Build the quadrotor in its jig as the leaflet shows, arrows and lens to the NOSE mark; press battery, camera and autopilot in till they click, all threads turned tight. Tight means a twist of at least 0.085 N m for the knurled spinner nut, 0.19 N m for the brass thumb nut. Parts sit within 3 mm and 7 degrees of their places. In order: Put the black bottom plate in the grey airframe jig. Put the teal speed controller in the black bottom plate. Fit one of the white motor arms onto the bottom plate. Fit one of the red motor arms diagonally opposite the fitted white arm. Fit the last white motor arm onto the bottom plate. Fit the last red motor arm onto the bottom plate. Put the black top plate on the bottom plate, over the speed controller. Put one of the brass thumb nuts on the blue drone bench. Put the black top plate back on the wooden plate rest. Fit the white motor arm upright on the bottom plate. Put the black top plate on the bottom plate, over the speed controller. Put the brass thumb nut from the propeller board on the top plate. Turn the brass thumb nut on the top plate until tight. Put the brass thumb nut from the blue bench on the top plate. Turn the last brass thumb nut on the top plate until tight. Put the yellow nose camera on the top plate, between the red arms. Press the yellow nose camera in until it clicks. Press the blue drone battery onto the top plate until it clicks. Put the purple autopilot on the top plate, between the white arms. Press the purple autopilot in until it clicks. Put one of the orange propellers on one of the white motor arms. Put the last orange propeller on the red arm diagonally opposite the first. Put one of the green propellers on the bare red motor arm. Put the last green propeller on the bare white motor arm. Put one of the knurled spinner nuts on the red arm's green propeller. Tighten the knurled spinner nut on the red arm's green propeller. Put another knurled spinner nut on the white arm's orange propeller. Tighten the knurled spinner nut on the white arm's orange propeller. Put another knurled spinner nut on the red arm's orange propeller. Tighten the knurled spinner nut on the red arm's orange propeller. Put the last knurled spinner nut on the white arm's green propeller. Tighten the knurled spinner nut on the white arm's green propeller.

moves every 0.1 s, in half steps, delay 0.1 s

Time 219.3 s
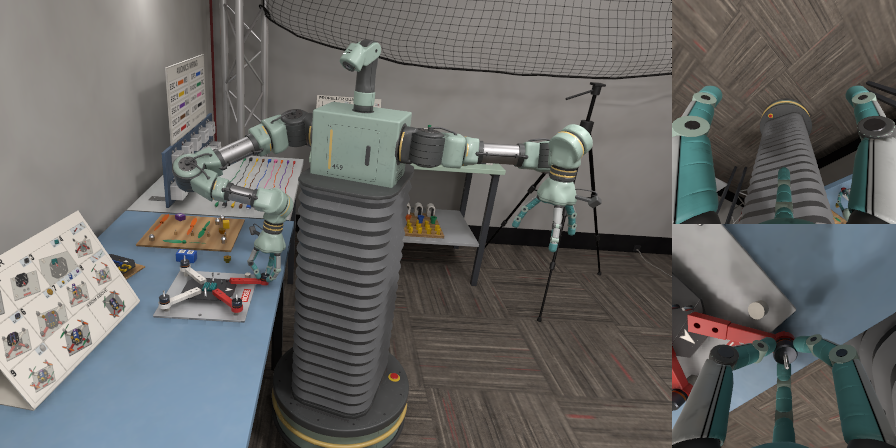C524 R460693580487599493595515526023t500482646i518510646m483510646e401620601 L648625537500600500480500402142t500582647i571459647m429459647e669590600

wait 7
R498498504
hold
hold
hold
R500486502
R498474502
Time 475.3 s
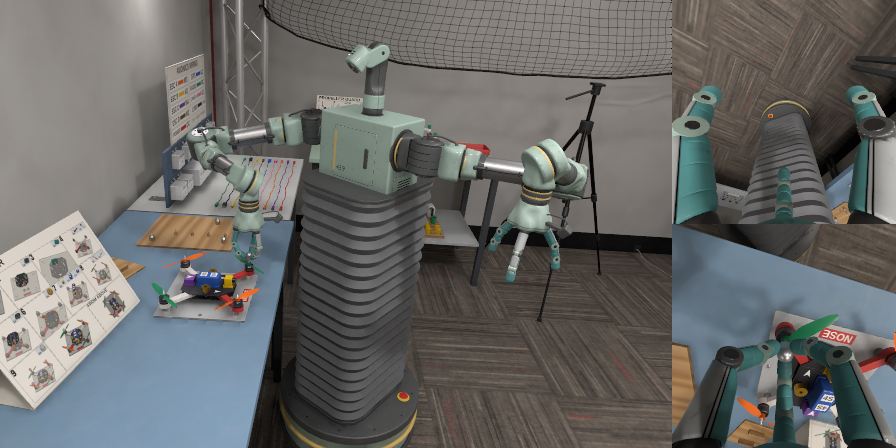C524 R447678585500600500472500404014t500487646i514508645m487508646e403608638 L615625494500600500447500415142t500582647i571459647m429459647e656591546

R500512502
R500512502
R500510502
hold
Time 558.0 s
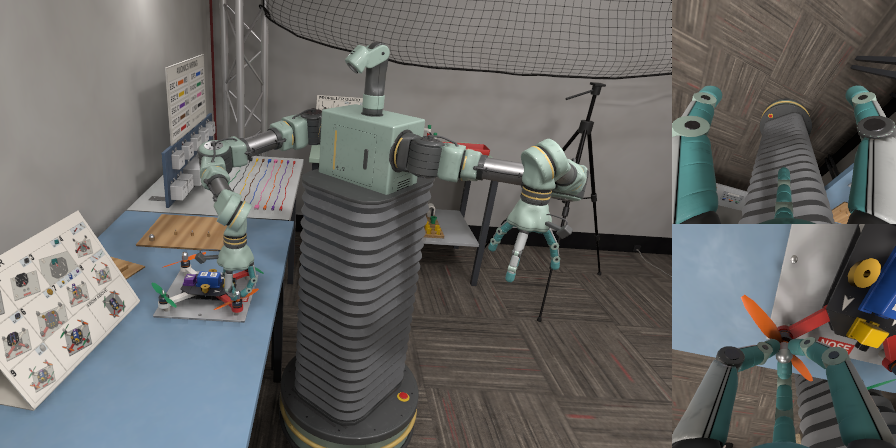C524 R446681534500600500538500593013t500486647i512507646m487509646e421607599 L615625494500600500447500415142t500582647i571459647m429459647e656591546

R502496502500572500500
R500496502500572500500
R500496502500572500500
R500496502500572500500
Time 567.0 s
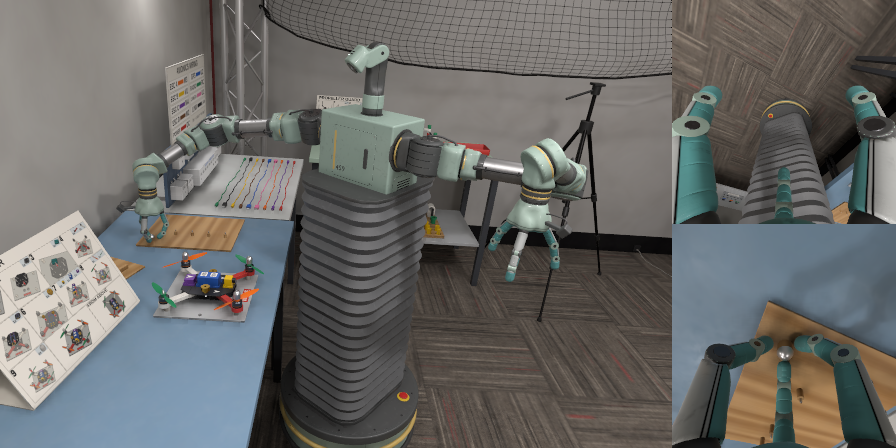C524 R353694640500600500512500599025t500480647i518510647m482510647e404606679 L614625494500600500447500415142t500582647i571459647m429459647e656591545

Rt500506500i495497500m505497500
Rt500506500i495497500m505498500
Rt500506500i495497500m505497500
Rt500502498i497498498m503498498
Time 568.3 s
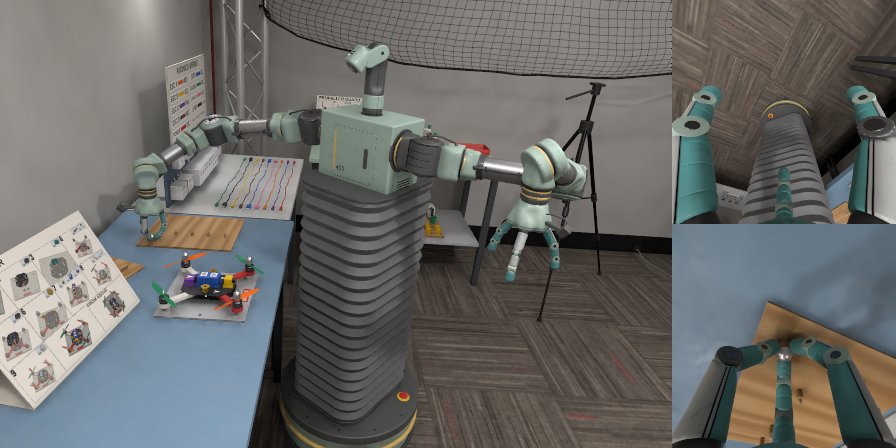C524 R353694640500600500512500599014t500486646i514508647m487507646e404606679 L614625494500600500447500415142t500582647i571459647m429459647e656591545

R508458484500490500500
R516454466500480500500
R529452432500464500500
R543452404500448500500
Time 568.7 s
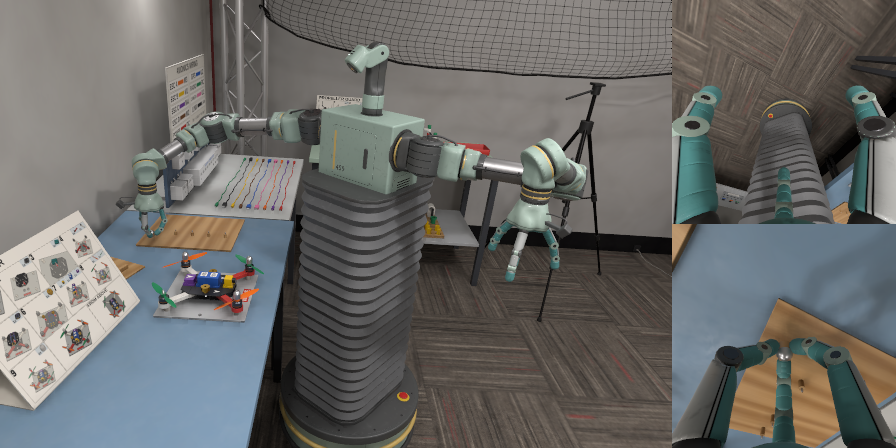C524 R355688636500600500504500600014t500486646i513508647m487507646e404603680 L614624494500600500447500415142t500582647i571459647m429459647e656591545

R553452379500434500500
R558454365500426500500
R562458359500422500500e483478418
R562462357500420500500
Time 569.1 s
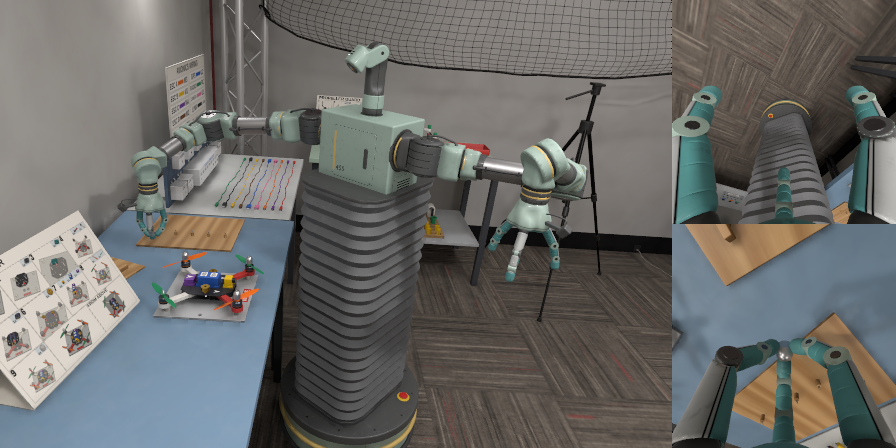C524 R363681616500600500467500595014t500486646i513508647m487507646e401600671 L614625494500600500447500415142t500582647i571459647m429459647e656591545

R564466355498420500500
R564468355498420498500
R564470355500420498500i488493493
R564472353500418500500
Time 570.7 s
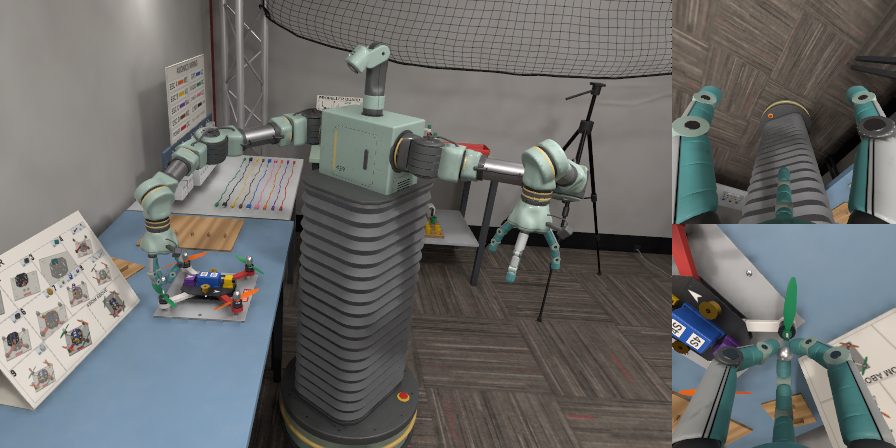C524 R397675535500600500404500471014t500486646i513508646m487507646e418599601 L615625494500600500447500415142t500582647i571459647m429459647e656591546

hold
hold
hold
hold
hold
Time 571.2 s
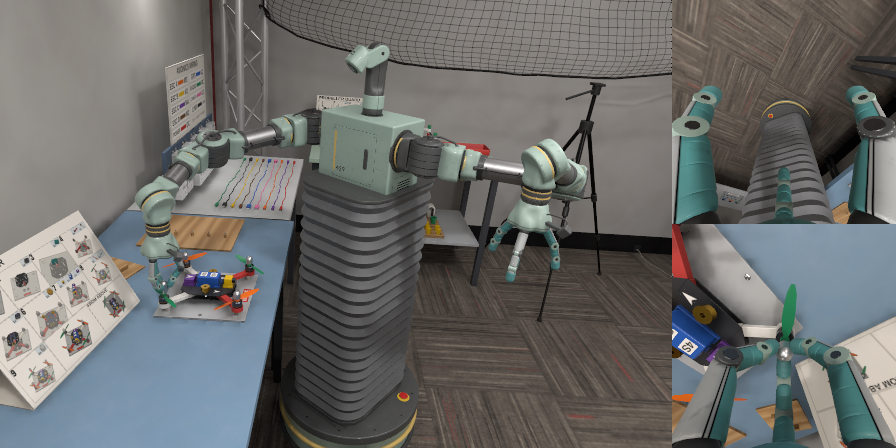C524 R397676535501600500405501470014t500486646i513508646m487507646e419600600 L615625494500600500447500415142t500582647i571459647m429459647e656591546

hold
hold
hold
R498496506
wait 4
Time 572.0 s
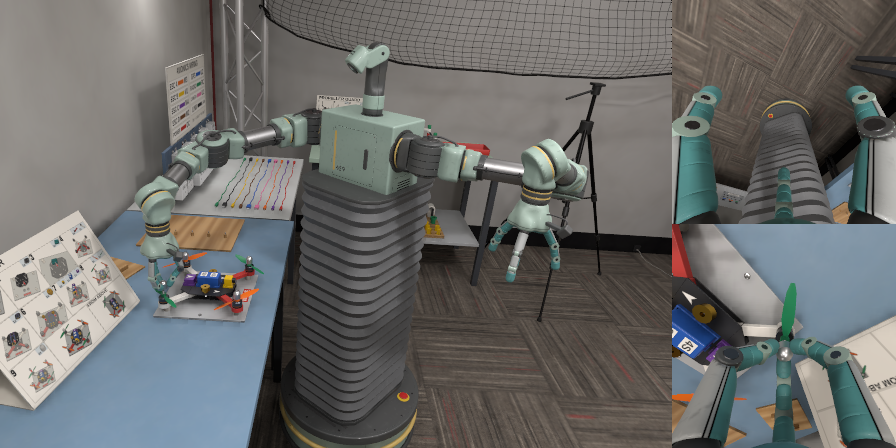C524 R397676535501600500405501470014t500486646i513508646m487507646e418600601 L615625494500600500447500415142t500582647i571459647m429459647e656591546

R500500506
R498502506
R496504508502500500500
hold
R498504506
R500506504i489492493
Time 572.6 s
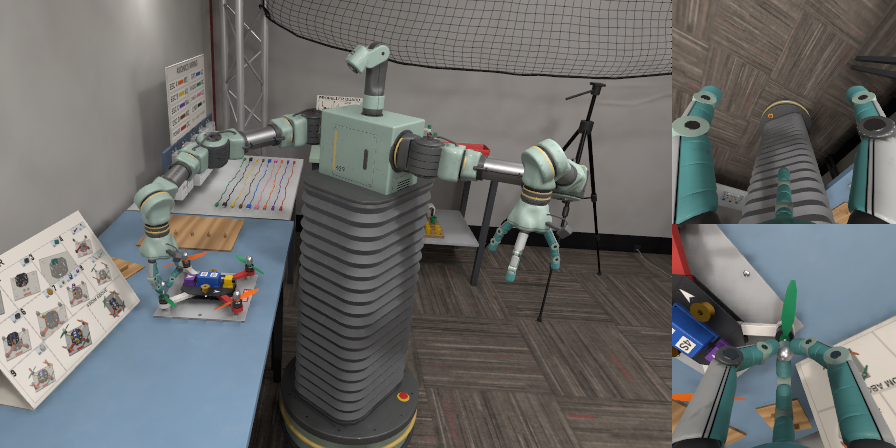C524 R396677536501600500405501470014t500486646i513508646m487507646e419600600 L615625494500600500447500415142t500582647i571459647m429459647e656591546

R500508504
R500510504
R500510504
R502514504
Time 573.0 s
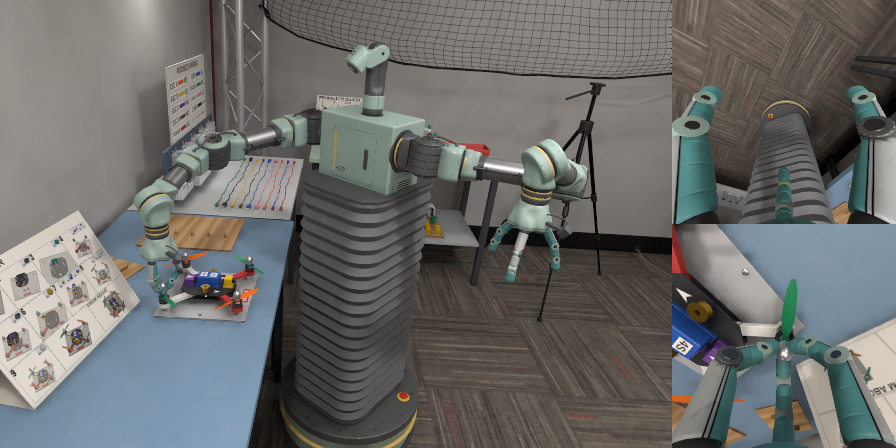C524 R396678536501600501405501470014t500485646i513507646m487507646e419601600 L615625494500600500447500415142t500582647i571459647m429459647e656591546

R500498504
R500496504
hold
hold
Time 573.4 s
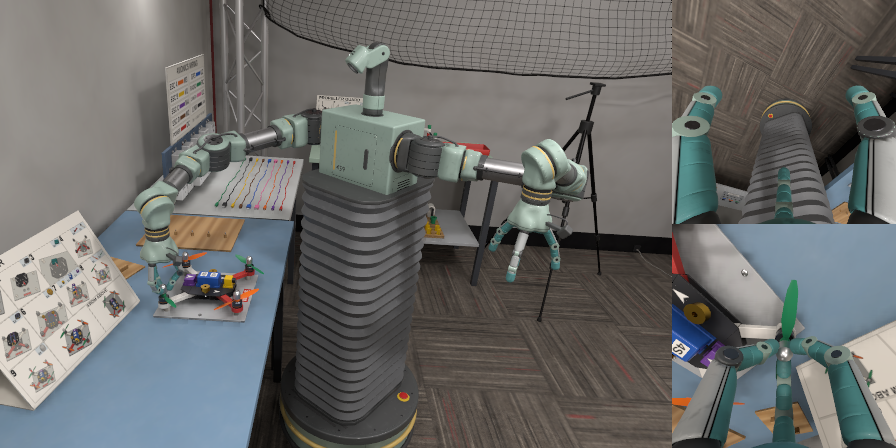C524 R396679535501600501405501470014t500485646i514507646m487507646e419602600 L614625494500600500447500415142t500582647i571459647m429459647e656591546

hold
Ri488494494m509494495
hold
hold
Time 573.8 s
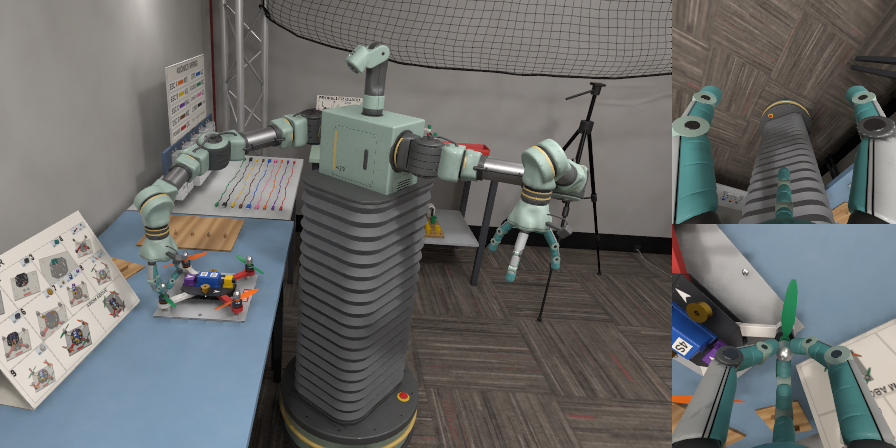C524 R396678536501600501405501470014t500485646i514507646m487507646e419601600 L615625494500600500447500415142t500582647i571459647m429459647e656591546

R502498504
R502500504
R502504504
R502508504
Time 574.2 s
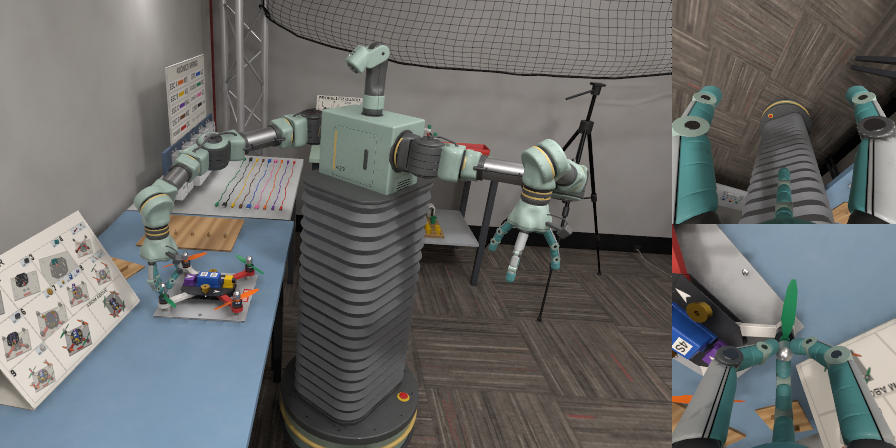C524 R396678536501600501405501470014t500485646i514508646m487507646e419601600 L615625494500600500447500415142t500582647i571459647m429459647e656591546

R502512504
hold
hold
hold
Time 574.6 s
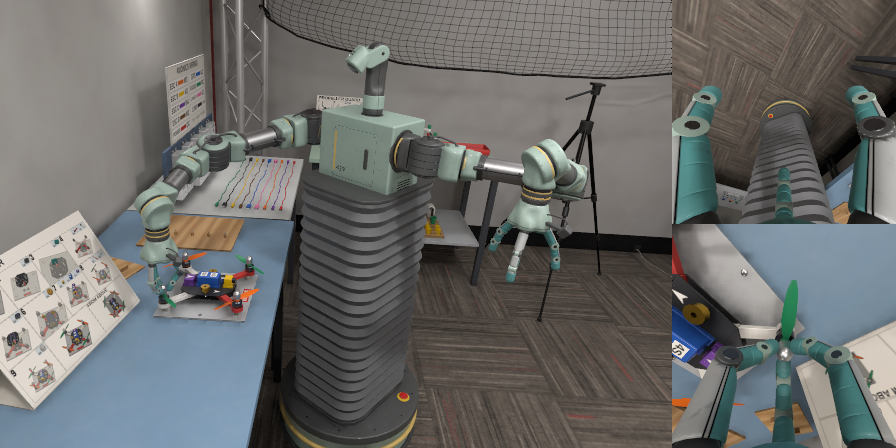C524 R396680535501600501405501470014t500485646i514508646m487507646e419602600 L615625494500600500447500415142t500582647i571459647m429459647e656591546

hold
R502498504500550502500
R502498504500600502500
R502498504500644502500
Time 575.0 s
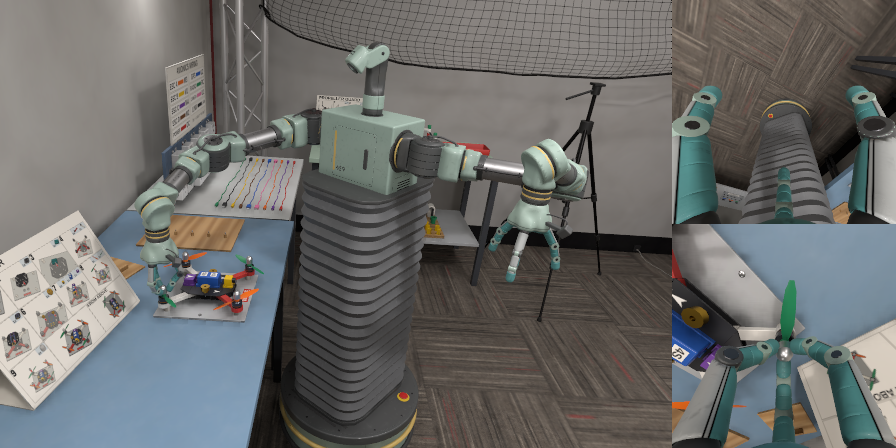C524 R396680535500600501401500488014t500486646i514508646m487507646e419603600 L615625494500600500447500415142t500582647i571459647m429459647e656591546

R500498504500660502500
R500498502500666502500
R500498502500668502500
R500498502500668502500
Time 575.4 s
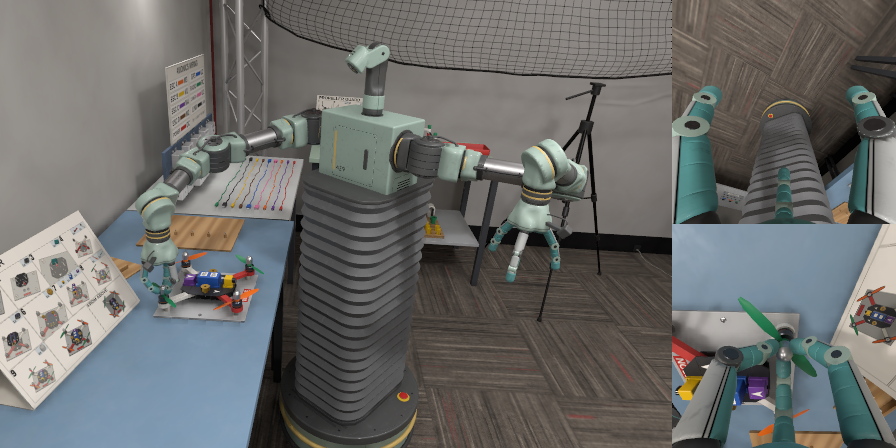C524 R396680535500600501419499559014t500485646i514507646m487507646e420603600 L615625494500600500447500415142t500582647i571459647m429459647e656591546

R500498504500668502500
R500498504500668502500
R498498504500668500500
R498498504500668500500
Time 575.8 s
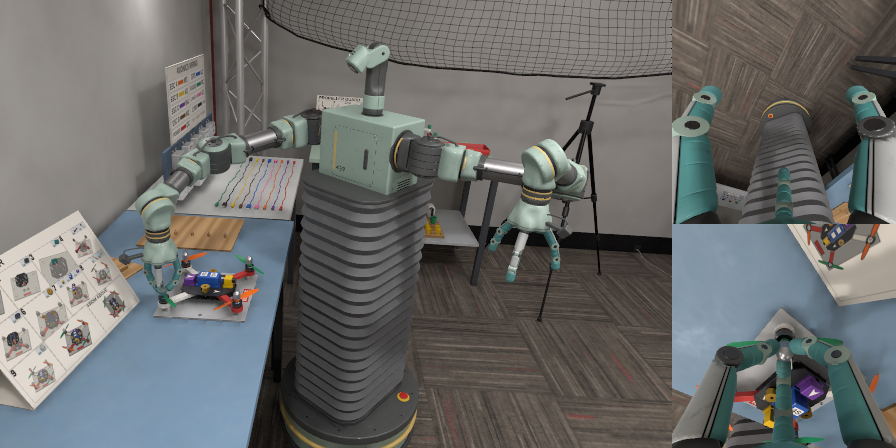C524 R396680535500600501506499600014t500485646i514507646m487507646e420604599 L615625494500600500447500415142t500582647i571459647m429459647e656591546

R498498504502668500500
R500498504502668502500t501509496m510495495
R500498504502668502500
R500498506502668502500
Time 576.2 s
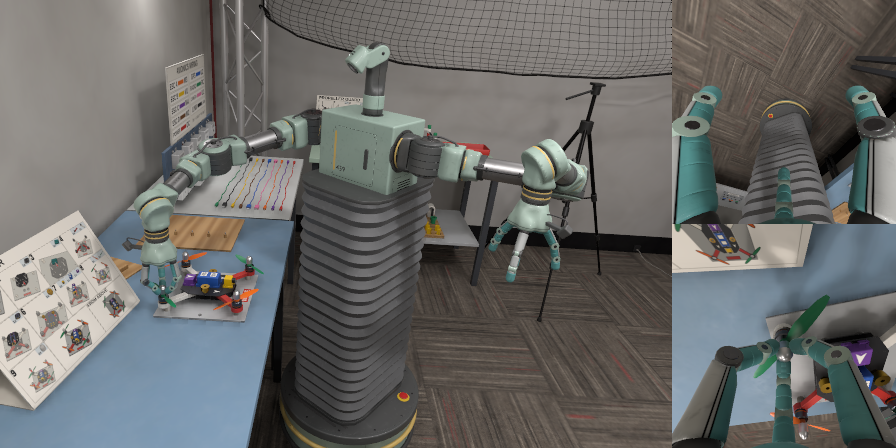C524 R396680535501600501582499557014t500486646i514508646m487507646e420606599 L615625494500600500447500415142t500582647i571459647m429459647e656591546

R500498506502668502500
R500498506502668500500
R502498506500668500500e502518498
R502498506500668502500
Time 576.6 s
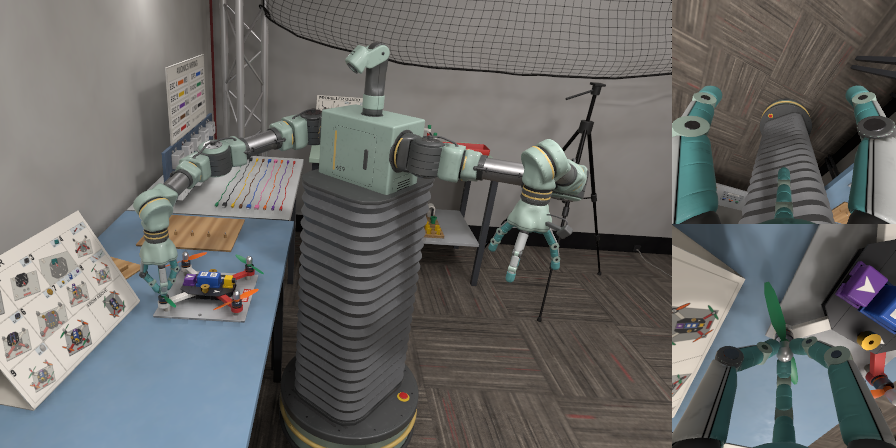C524 R396680535501600501596499472014t500486646i514508646m487508646e420607599 L615625494500600500447500415142t500582647i571459647m429459647e656591546

R502498506500668502500
R502498506502668500500
R502498506502668500500t501506497i491495496m507496496
R504498506502668500500t500502499i497498499m502498499
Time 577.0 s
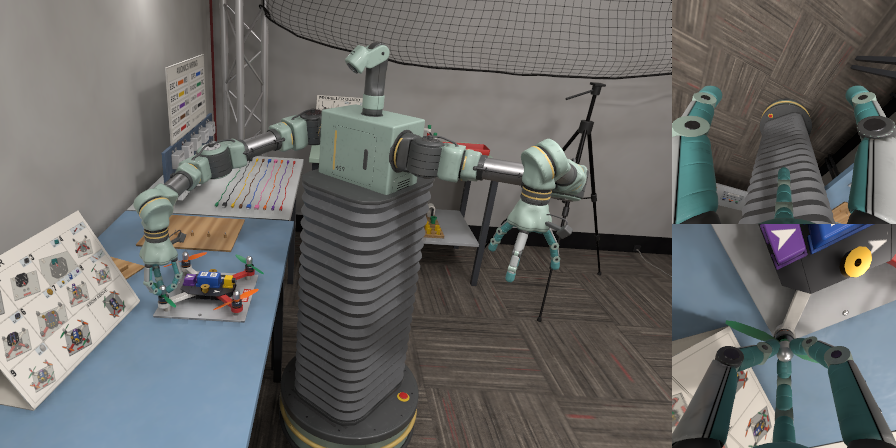C524 R396680535501600501538500407014t500486646i514508646m487508646e420609600 L615625494500600500447500415142t500582647i571459647m429459647e656591546

R504498504500652502500t500499500i501500500m499500500
R504498504500568502500t500498500i502501500m498501500
R502496504498472500500t500497500i503502500m497501500
R500494502498390500500t500496500i503502500m497502500
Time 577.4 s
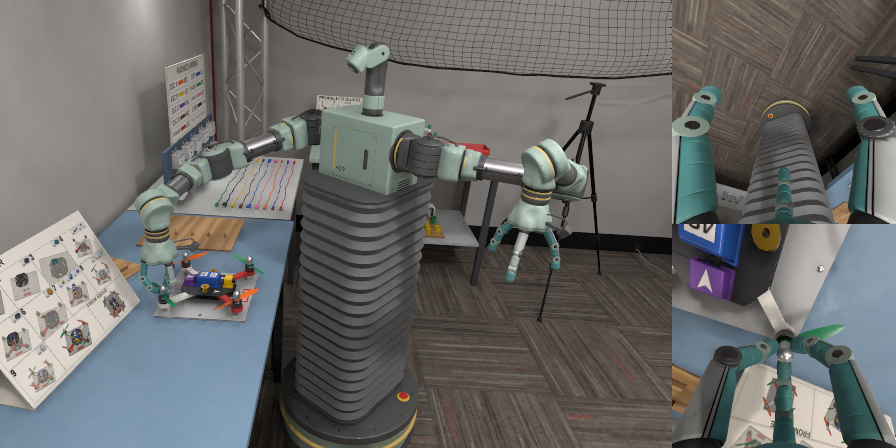C524 R396681536501600501486501401019t500484646i516509647m485509646e420610601 L615625494500600500447500415142t500582647i571459647m429459647e656591546

R500492502498350500500t500494500i504502500m495503500
R500494502498336500500t500495500i503502500
R502496502498332500500m498501500
R502496504500332500500m499500500
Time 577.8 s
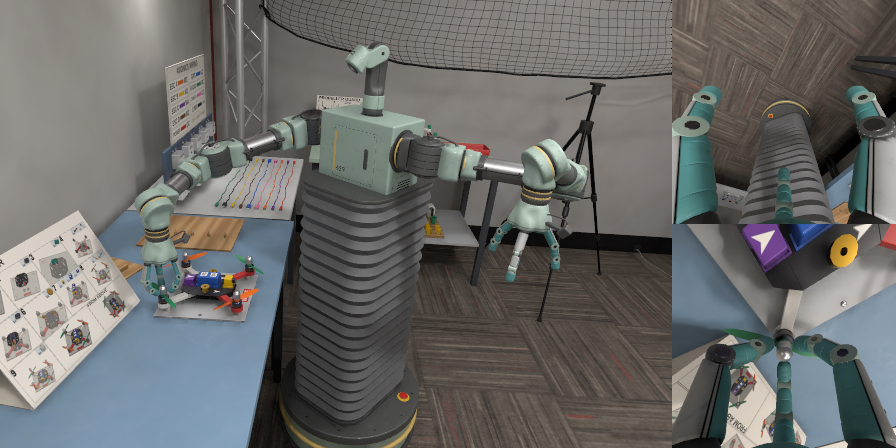C524 R396680535501600500563500422029t500478646i520511647m480512646e419608601 L615625494500600500447500415142t500582647i571459647m429459647e656591546

R502496502500332500500
R500496504500332500500
R500498504500332500500
R500498504500332500500
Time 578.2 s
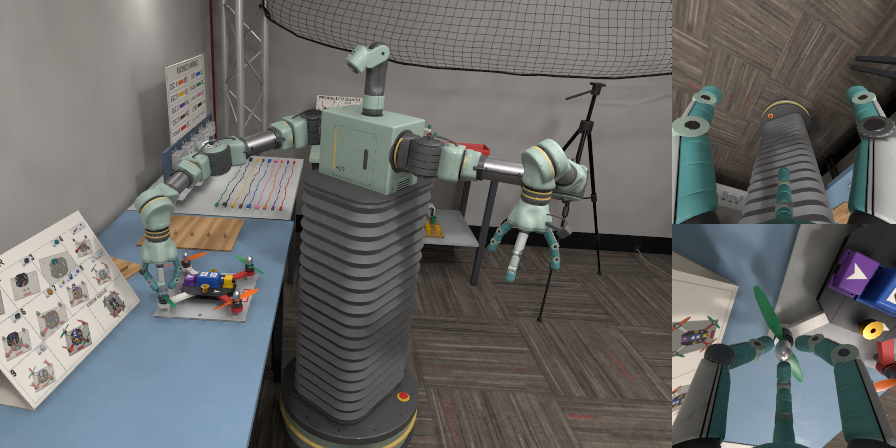C524 R396680535500600501600500501030t500477646i520511647m480511646e420606600 L615625494500600500447500415142t500582647i571459647m429459647e656591546

R500498504500332500500
R502496504500332500500
R502496504498332500500
R502496504500332498500
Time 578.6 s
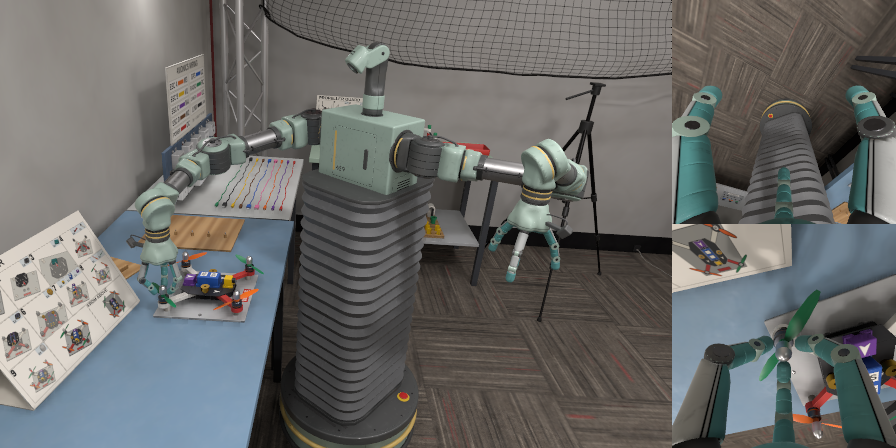C524 R396680535500600501561500579030t500477646i520511647m480511646e419604600 L615625494500600500447500415142t500582647i571459647m429459647e656591546

R500498504500332500500
R500498504500332500500
R500498504498332500500
R500496504500332500500
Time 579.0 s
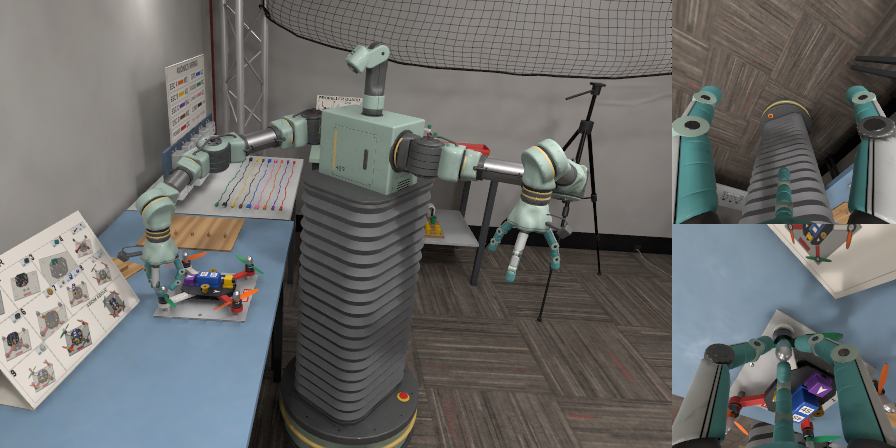C524 R396680535499600500477499597030t500477646i520511647m480511646e419603600 L615625494500600500447500415142t500582647i571459647m429459647e656591546

R500496504500332500500
R502496504500332500500
R502498504500332500500t500504500i496498500m503498500
R502498504500334500500t500505500i495497500m504498500
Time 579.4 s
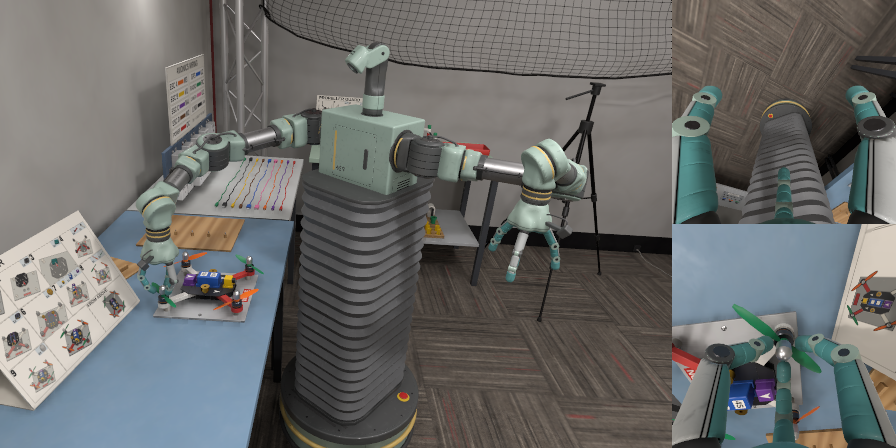C524 R396680535499600500409499542029t500478647i519511647m481511646e419602600 L615625494500600500447500415142t500582647i571459647m429459647e656591546

R500498504500342500500t500505500m504498500
R500496504500382500500t500505500i495497500m504498500
Rt500505500i495497500m504498500
Rt500505500i499499500m504498500
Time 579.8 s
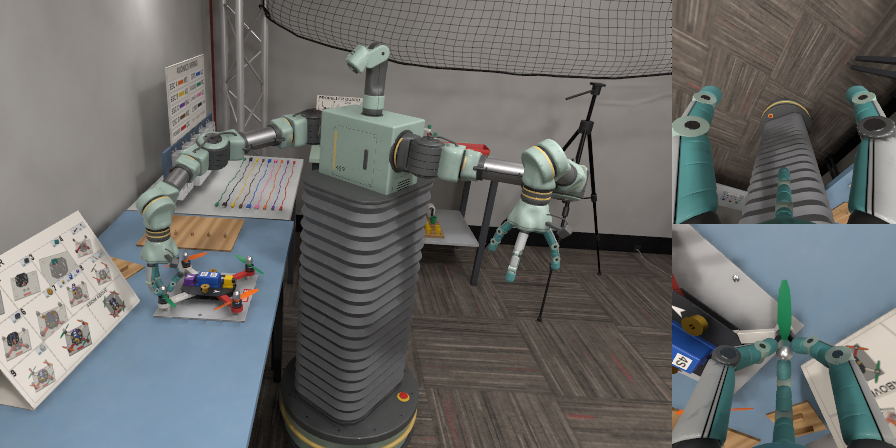C524 R396680535499600499404499473017t500484647i514509648m485508647e419601600 L615625494500600500447500415142t500582647i571459647m429459647e656591546

Rt500499500m504498500
R500498504500498500500t500503498i495496497m503498498
Rt500507497i490493495m507496496
Rt500508497i489493495
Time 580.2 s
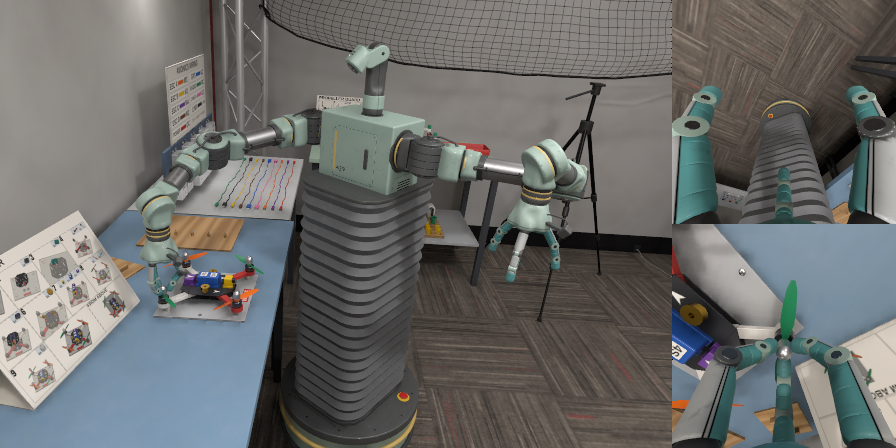C524 R396680535499600499405499470016t500484647i514509647m487507646e419601600 L615625494500600500447500415142t500582647i571459647m429459647e656591546

Rt500508497
R502498504500526500500i491494496
R502498504500574500500m507496496
R502498504500622500500e506514496
R502498504500652500500
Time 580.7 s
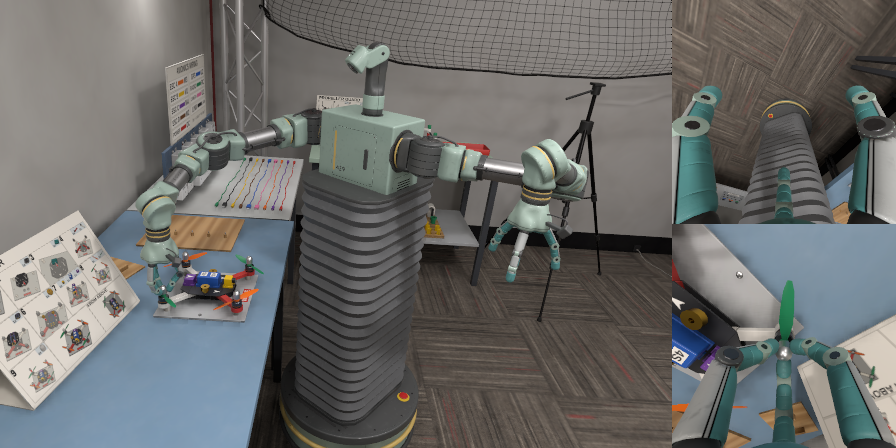C524 R396680535499600500401499488015t500485647i513508647m487508646e419601600 L615625494500600500447500415142t500582647i571459647m429459647e656591546

R502498504500662500500
R502498504500666500500t500508496i489493494m508494496
R502498504500668500500t500509495i488492493m509494495
R500498504500668500500m509493495
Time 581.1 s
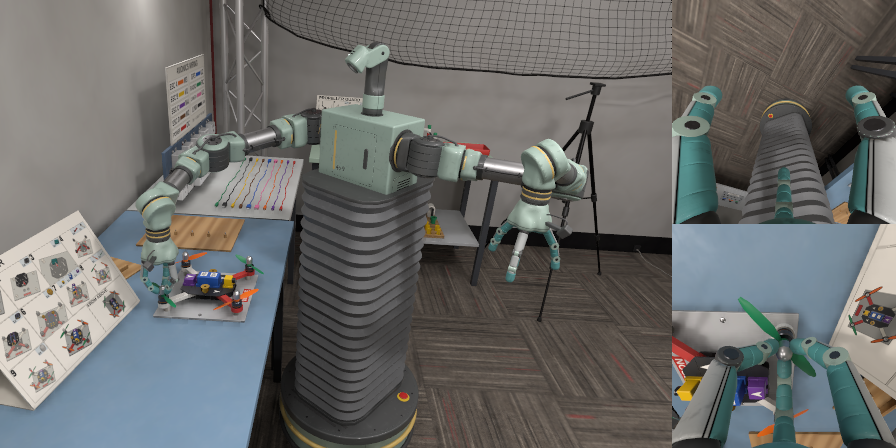C524 R396680535499600500426499567014t500485647i513508647m487508646e419603600 L615625494500600500447500415142t500582647i571459647m429459647e656591546

R500498504500668500500
R502498504500668500500
R502498502500668500500
R500498502500668502500
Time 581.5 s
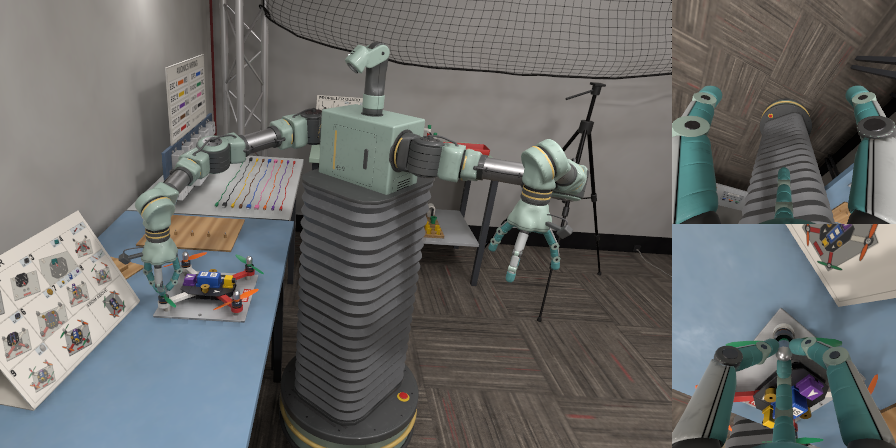C524 R396680535500600501495499600014t500485646i513508647m487508646e419604600 L615625494500600500447500415142t500582647i571459647m429459647e656591546

R500498502500668500500
R500498504500668500500
R500498504500668500500
R500498504500668500500
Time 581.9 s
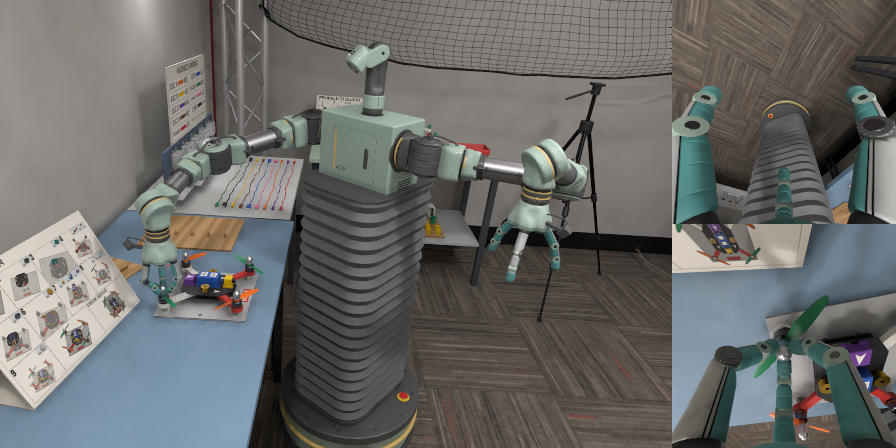C524 R396680535500600501582499557014t500485646i513508647m487508646e420605600 L615625494500600500447500415142t500582647i571459647m429459647e656591546

R500498504500668502500
R500498504500668500500
R500498504500668500500e504518500
R500498504500668500500
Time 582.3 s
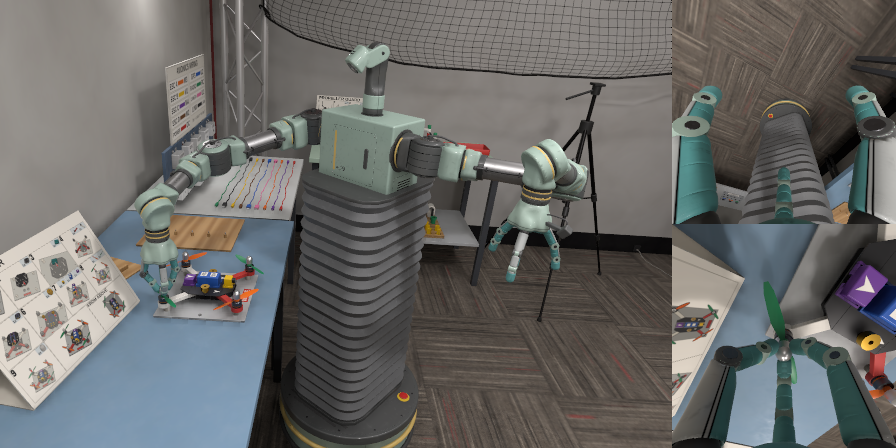C524 R396680535500600501599500483014t500485646i513508647m487508646e420606600 L615625494500600500447500415142t500582647i571459647m429459647e656591546

R500498504500668500500
R500498504500668500500
R500498504500668500500t500505498i494496497m504496497
R502498506500668500500t500501500i499500500m500500501
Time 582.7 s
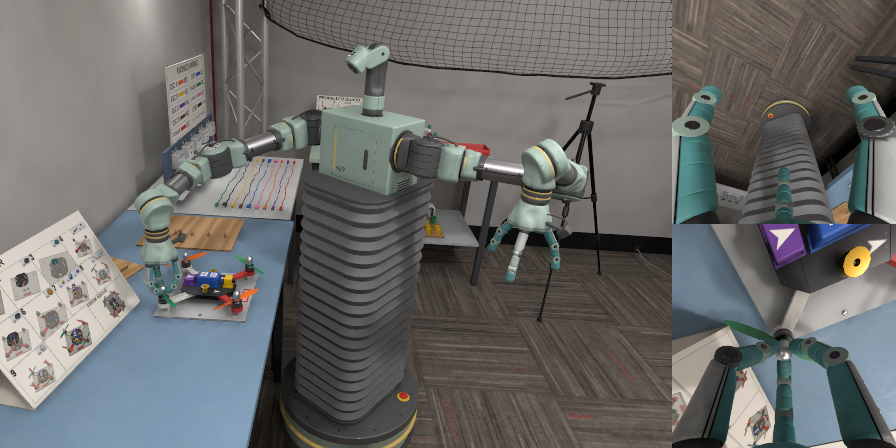C524 R396680535501600500538500407014t500485646i513508647m487508646e420609601 L615625494500600500447500415142t500582647i571459647m429459647e656591546

R502498506500616500500t500499500i501501500m499501500
R502498504500520500500t500497500i502501500m498501500
R502498504500426500500t500496499i503502499m497501499
R500496502500366500500t500494500i506503500m494502500
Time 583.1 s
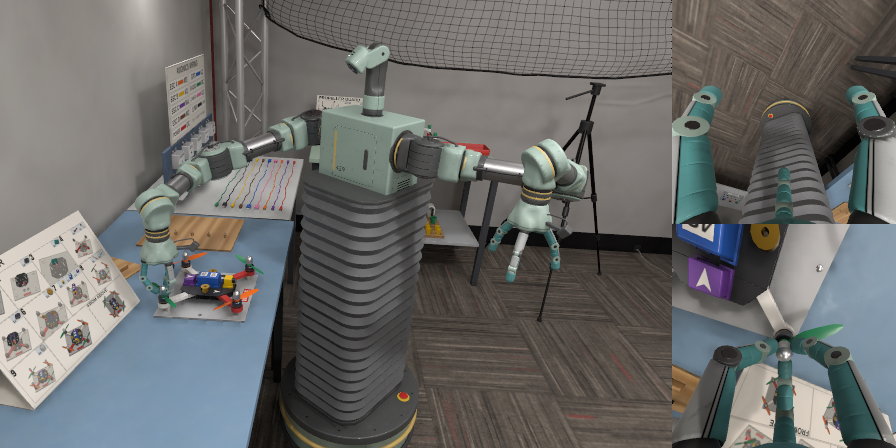C524 R396680535501600500486500401019t500483647i515509647m486510646e419610601 L615625494500600500447500415142t500582647i571459647m429459647e656591546

R500496502498342500500
R502496502498334500500
R502496504500332500500i501500500
R502496504500332500500
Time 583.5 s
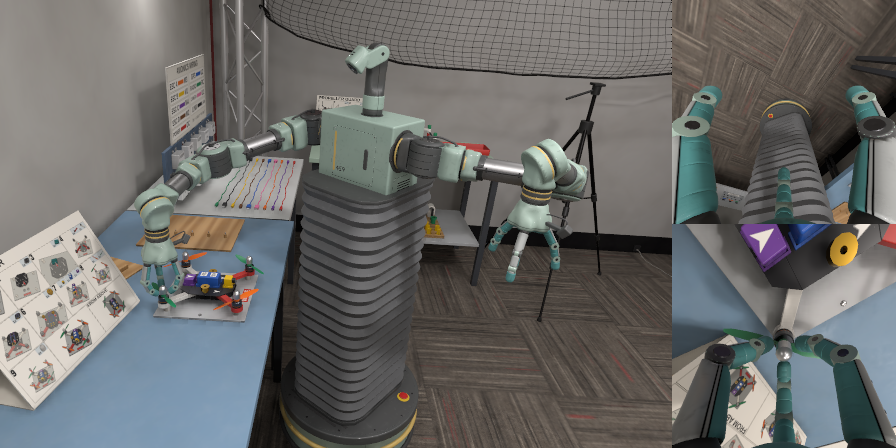C524 R396680535501600500563500422030t500477647i520512647m480511647e419608601 L615625494500600500447500415142t500582647i571459647m429459647e656591546

R500496504500332500500
R502496504500332500500
R500498504500332500500
R500498504500332500500
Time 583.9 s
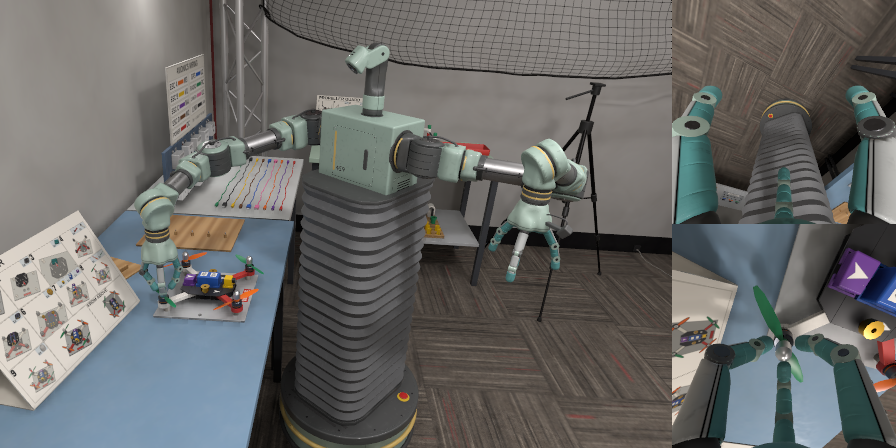C524 R396680535500600501600500501030t500477647i520512647m480512647e420606600 L615625494500600500447500415142t500582647i571459647m429459647e656591546

R500498504500332500500
R502496504498332500500
R502496504498332500500
R500496504500332500500
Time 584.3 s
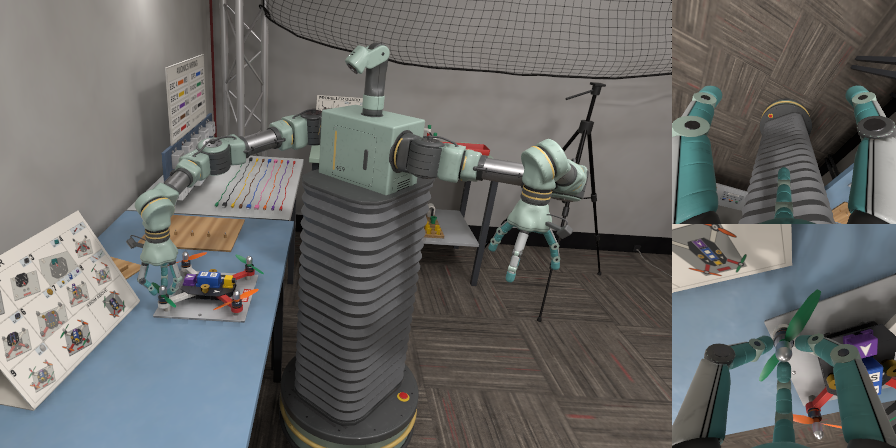C524 R396680535500600501570500571030t500477647i520512647m480512647e420605600 L615625494500600500447500415142t500582647i571459647m429459647e656591546

R500498504500332500500
R500498502500332500500
R502498504500332500500
R502496504500332500500
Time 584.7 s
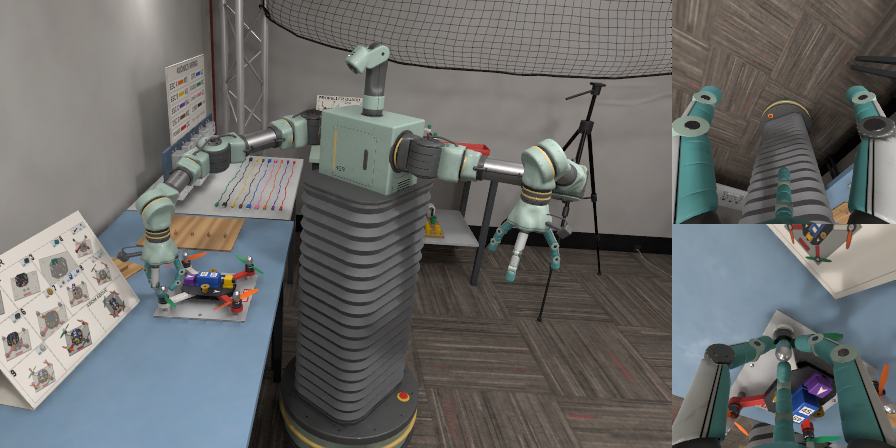C524 R396680535499600500477499597030t500477647i520512647m480512647e419603600 L615625494500600500447500415142t500582647i571459647m429459647e656591546

R502496504500332500500
R500496504500332500500
R500498504500332500500t500505500i494497499m504497500
R500498504500332498500
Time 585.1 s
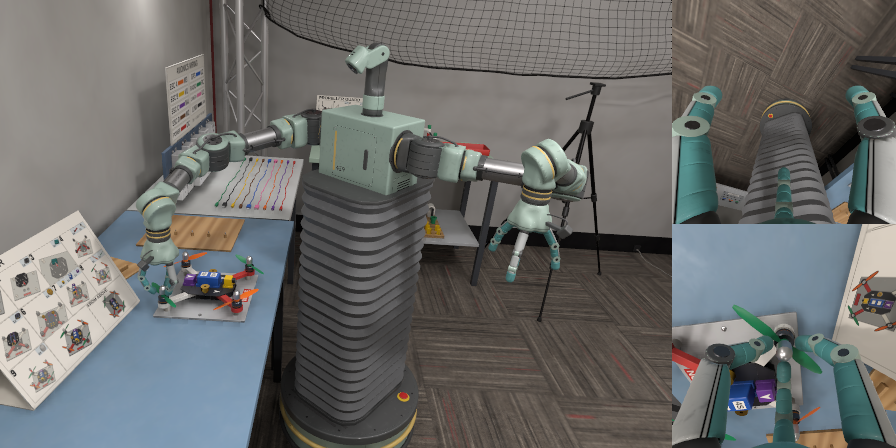C524 R396680535499600500409499542030t500477647i520511647m480512647e419602600 L615625494500600500447500415142t500582647i571459647m429459647e656591546

R500498504500360500500t500505500m504498500
R502498504500408500500t500505500i496498500m505498500
R502496504500454500500t500505500i496498500m505498500
R500496504t500501500i496497500m505497500
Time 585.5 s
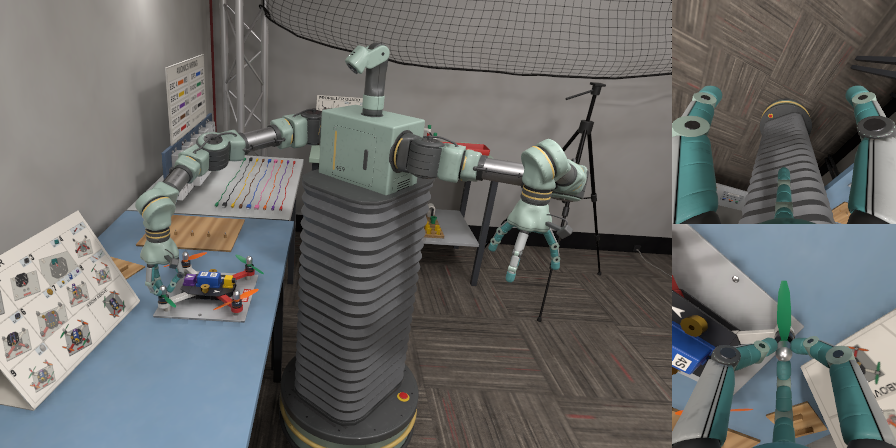C524 R396680535499600500404499474018t500484647i514509647m485509647e419601600 L615625494500600500447500415142t500582647i571459647m429459647e656591546

Rt500503498i498498498m503498498
R500498504t500506497i494496496m507496496
Rt500510496i490494494m511495494
R500496504500508500500t500511495i488492493m513493493
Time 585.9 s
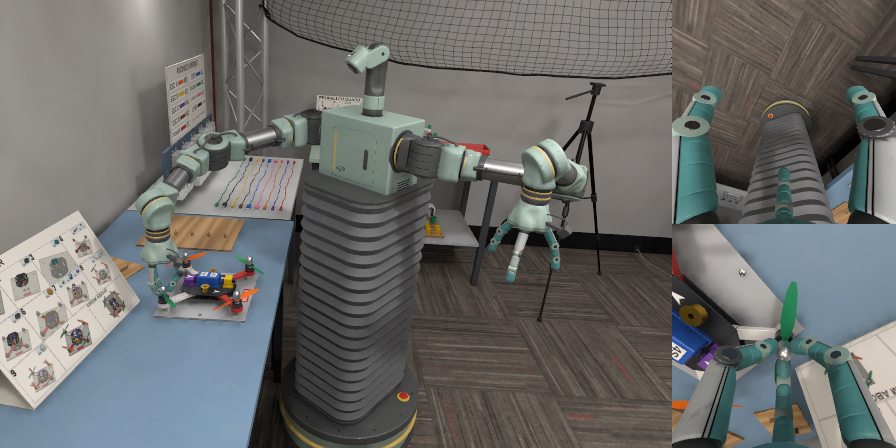C524 R396680535500600500405500470016t500484647i513508646m486508647e419601600 L615625494500600500447500415142t500582647i571459647m429459647e656591546

R500496504500550500500t500512494i486491492m515492491
R500496504500598500500t500512494
R500498504498640500500i485492491
R500498504498658500500t500512494m514490492e502512498
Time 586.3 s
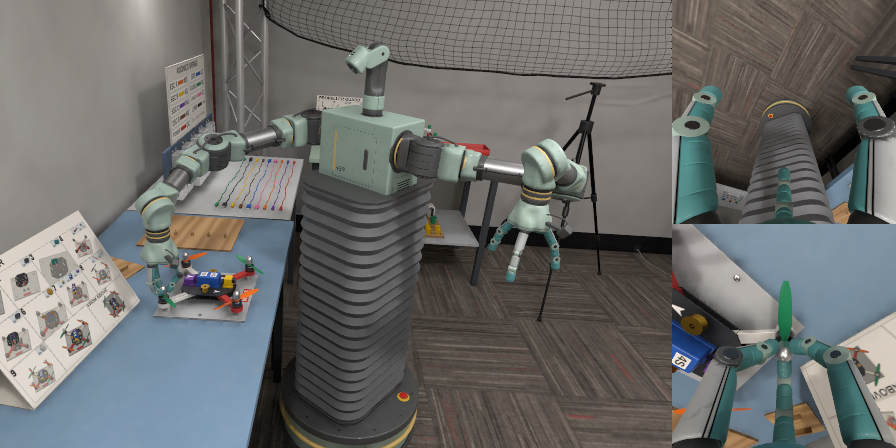C524 R396680535500600500401500488014t500485646i514506646m488508646e419602600 L615625494500600500447500415142t500582647i571459647m429459647e656591546

R500498504500666502500
R500498504500668500500
R502498504500668500500
R502498504500668500500i484495492m513490491
